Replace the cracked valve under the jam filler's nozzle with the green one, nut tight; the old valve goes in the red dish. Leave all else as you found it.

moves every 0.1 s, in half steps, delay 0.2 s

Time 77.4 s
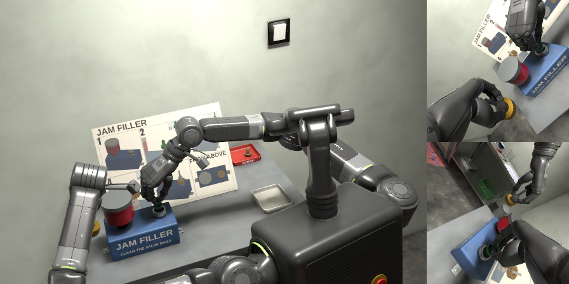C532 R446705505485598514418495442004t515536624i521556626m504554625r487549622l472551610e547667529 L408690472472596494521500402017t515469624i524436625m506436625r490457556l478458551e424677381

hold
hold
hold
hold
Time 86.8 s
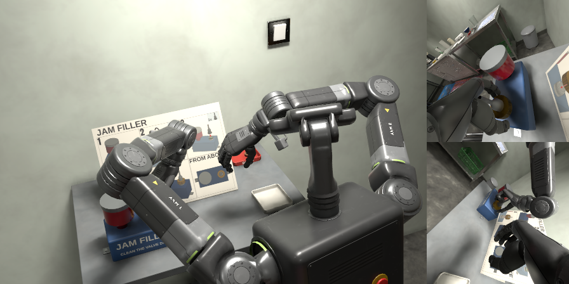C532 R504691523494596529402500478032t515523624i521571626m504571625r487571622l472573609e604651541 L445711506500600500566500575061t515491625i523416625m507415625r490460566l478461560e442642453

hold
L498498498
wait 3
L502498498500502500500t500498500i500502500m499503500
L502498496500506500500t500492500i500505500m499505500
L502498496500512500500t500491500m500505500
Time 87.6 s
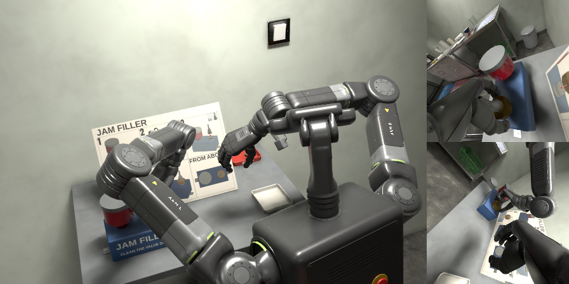C532 R504691523494596528402500478032t515523624i521571626m504571625r487571622l472573609e604651541 L445711506500600500567500575060t515491625i523416625m507415625r490460566l478461560e442642453

L502498498500518500500t500496500i500505500m500505500
L502498498500536500500t500502500i500505500m500505500
L500498498500556500500t500497500i500501500m500502500
L500498498502582500500t501485497i500505499m500505498r500500498l501499498e480490456
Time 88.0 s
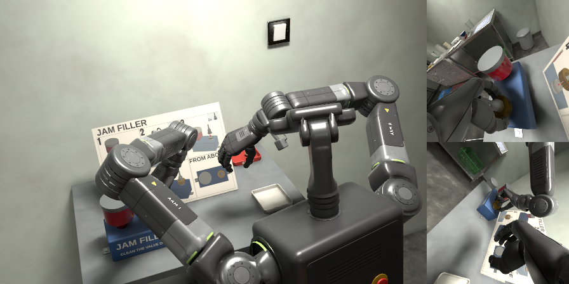C532 R504692523494596528402500478032t515523624i521571626m504571625r487571622l472573609e604651541 L445711506500600500574500567049t515486625i523422626m506422626r490460566l478461560e441642451

L500498498502602500500t502472494i499512498m500511497r500500497
L500496496500612502500t502468492i499516497m500514496l501500497
L500496498500616502500t501473493i499514497m500512496r500500497l501500497e453514407
L500496498502616500500i498515497m500514496r500500497
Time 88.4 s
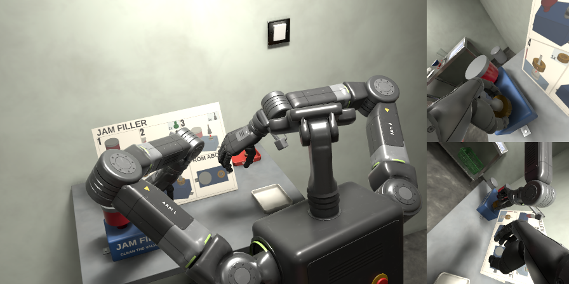C532 R504691523494596528402500478032t515523624i521571626m504571625r487571622l472573609e604651541 L445712506501600500598499522045t516483624i524423625m506424625r490460564l479461558e437641443

L500496498502616500500t500477495i498512498m500512497r500500497l500500498
L500496498502612500500t499481497i498511499m500510498r500500497l500500498e458556399
L500496498500606500500t498486498i499508499m500507499l500500498
L500496498502598500500t498488498i499507499m500506499r500499497l500499498
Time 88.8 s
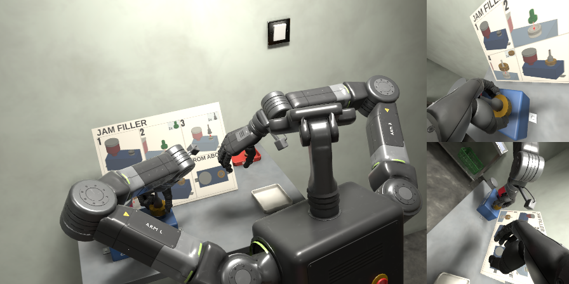C532 R504691523494596528402500478032t515523624i521571626m504571625r487571622l472573609e604651541 L445712506500600500575500434044t516483624i524423625m506424625r490460560l479461555e425650418

L500496498502590500500t498491499i499507499m500506499l500499498e483546448
L500496498502588500500t498492499i499506499m500505499
L500496498500586500500i499507499m500507498r500499499l500499499e485550486
L500496498500586498500t499491498i499508499l500499499e483562506
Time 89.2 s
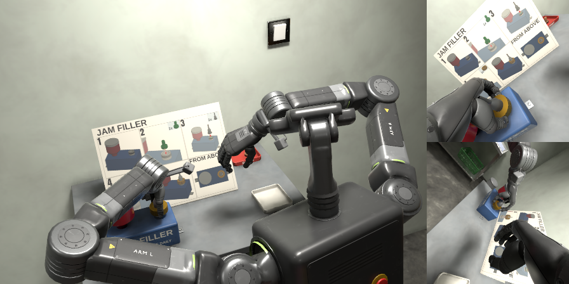C532 R504691523494596529402500478032t515523624i521571626m504571625r487571622l472573609e604651541 L445712506499600500515500401045t516483625i524423626m506423626r490459557l478460552e421659407

L500496498500588498500t499489498m500508498r499499499l500499499e484562522
Re498496498 L500496496500594498500t499488498i499509499r499499499
L500496496500600498500t499486498i499510499m500509498r500498499
L500496498500606500500t499485497i499511498
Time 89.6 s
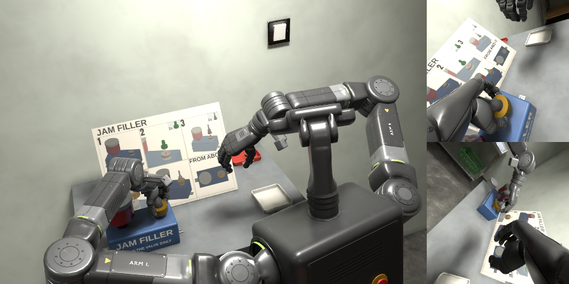C532 R504692523494596528402501478032t515523624i521571626m504571625r487571622l472573609e604651541 L445712506499600500454500411045t515483624i524423626m506423625r490458556l478458551e418670411

L502498498498614500500t499486498m501510497r500499500
L502498498498616500500t500487498
L500498498498614498500e523500609
L500498498498598498500t502487498i499509499m500509498
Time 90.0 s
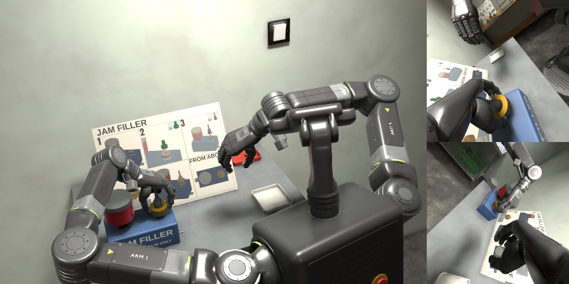C532 R504691523494596529402501478032t515523624i521571626m504571625r487571622l472573609e604651540 L445712506499600501409499459045t514482624i524423625m506423626r490457556l478458551e419672423

L500498496498572500500
L500498496500540502500t502488498
Li499508499m500508498
hold
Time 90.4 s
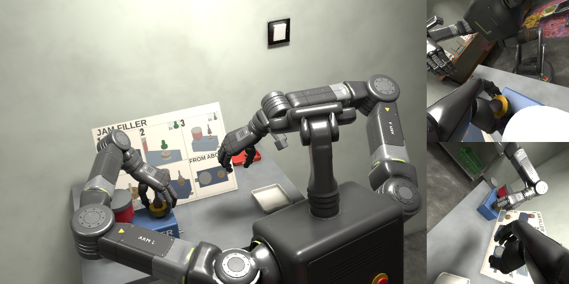C532 R504692523494596528402501478032t515523624i521571626m504571625r487571622l472573609e604650540 L445712506501600501403500526045t514483624i524424625m506423625r490457556l478458551e423672440

hold
L500498498500500500500
hold
hold
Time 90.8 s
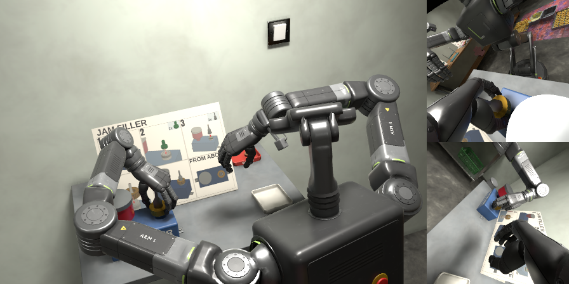C532 R504691523494596528402500478032t515523624i521571626m504571625r487571622l472573609e604651540 L445712506500600501406500533045t514484624i524424625m506423625r490457556l478458551e424672442

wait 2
L500496498500492500500t501493499i499504499m500504499
L500496498498482500500t500499500i500501500m500501500
L500496498498460500500t500501500i500499500m500499500
L500496498500436500500t501502500i500499500m500499500
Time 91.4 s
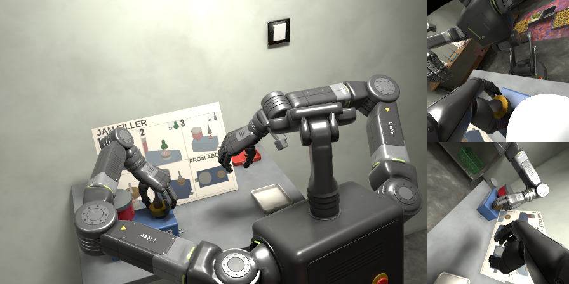C532 R504692523494596528402500478032t515523624i521571626m504571625r487571622l472573609e604651540 L445712506500600501405500530046t514484624i524423625m506423625r490457556l478458551e423672441

L500496498500410500500t501502500i500498500m500498500e478496419
L502496498500392500500t501503500i500498500m500498500
L502496498502384498500t500504500i500495500m500497500r500501502l500501501
L502498500502380498500t501503500i499496500m500497499r500502506l501502505
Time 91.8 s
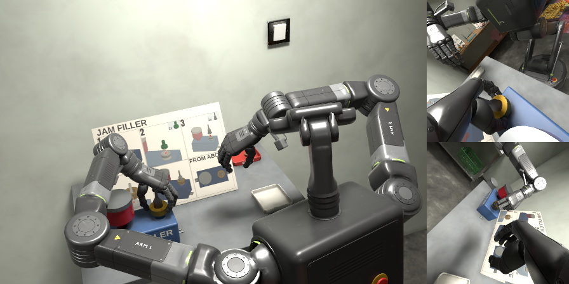C532 R504692523494596528402501478032t515523624i521571626m504571625r487571622l472573609e604651540 L445712506499600499402499482051t514486624i524420626m506419626r490457556l478458551e419672427

Re498500500 L502496500502390498500i499498500r500501504l500501504e498486417
L504496500502398498500r500502506l500501503
L506494501502406498500m500501500r500501505l501502503e505480454
L506496499502410498500
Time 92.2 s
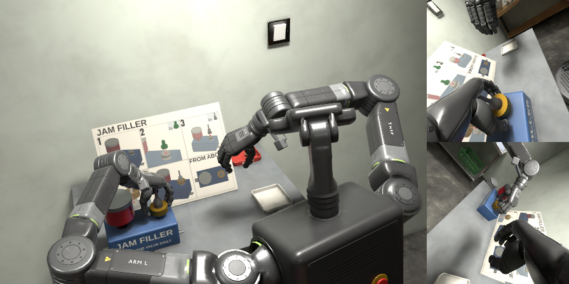C532 R504691523494596528402501478032t515523624i521571626m504571625r487571622l472573609e604651540 L444712506499600499437499422058t515489624i524417626m506417625r490458560l478460555e418671413

L504496500502410500500r500500502l501501502
L504498500502408500500r500500501l500500501e507468513
L504496500500408500500
L504496500500402500500l500499501e513450554
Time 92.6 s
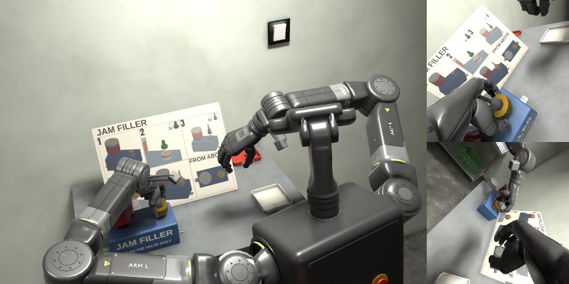C532 R504691523494596529402501478032t515523624i521571626m504571625r487571622l472573609e604651540 L445712506500600500506500400057t515489624i523417626m506417625r490460565l479462558e419666408

L504498500500394500500
L502498500500386500500l500499501e528444597
L502498500498384500500
L502496500498384500500e543456609
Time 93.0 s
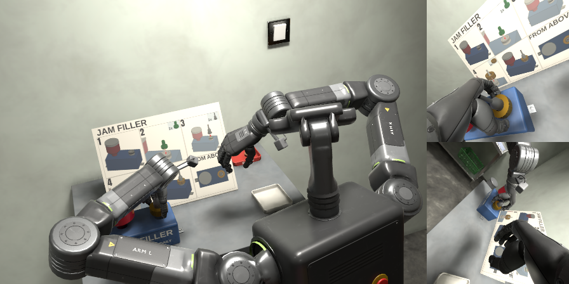C532 R504691523494596529402501478032t515523624i521571626m504571625r487571622l472573609e604651540 L445712506501600501571500430057t515489624i523417626m506417625r490460566l479461559e423656422

L504498498498382500500
L504498498498382500500e556462596
L504500498496384500500e562460585
L504496498498394500500e557466568
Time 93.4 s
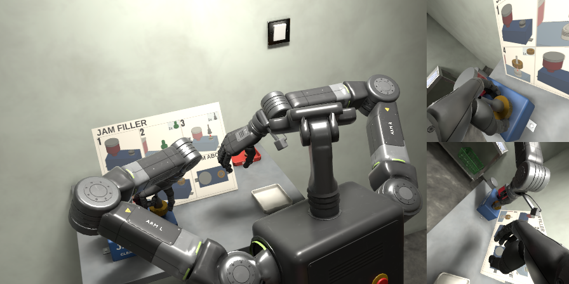C532 R504692523494596529402501478032t515523624i521571626m504571625r487571622l472573609e604650540 L445712506500600501600500506057t515489624i523417626m506417625r490460566l478461559e432648442

L504498498498410500500e547474549
L502496498500438500500
L500498498500468500500
hold
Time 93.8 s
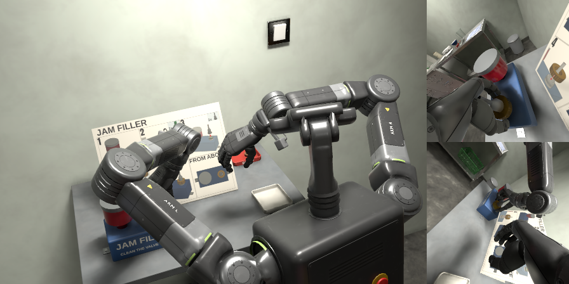C532 R504691523494596529402500478032t515523624i521571626m504571625r487571622l472573609e604650540 L445712506500600500572500569057t515489624i523417626m506418625r490460566l478461559e442642453

L500498498
hold
Lt500497500i500502500m500502500
L502498498500504500500t500495500i500505500m500505500
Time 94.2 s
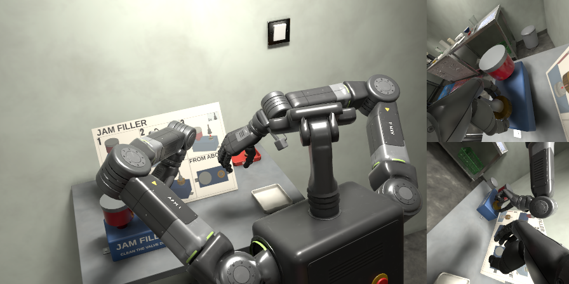C532 R504691523494596529402501478032t515523624i521571626m504571625r487571622l472573609e604650540 L445712506500600500566500575057t515489624i523417626m506418625r490460566l478461559e442643453

L502498498500506498500t500495500e504494500
L502498498500510498500t500495500i500505500m500505500
L500498498500516500500t500498500i500501500m501500500
L500498498500534500500t501486498i500506499m500505499r500500499l500500499
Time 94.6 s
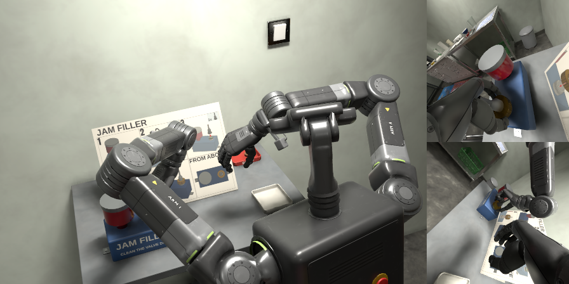C532 R504691523494596528402500478032t515523624i521571626m504571625r487571622l472573609e604650540 L445712506501600500569500572049t515486624i523422626m506422625r490460566l478461559e442642453

L500498498500552500500t501473494i499512498m500511497r500500497l501500497
L500498496500574500500t501467491i499516497m499515496
L500498496502594500500t501470492i499514497m500514496r500500497l501499497e474494443
L500498496502602500500t500471493i499515497m500514496r500500497
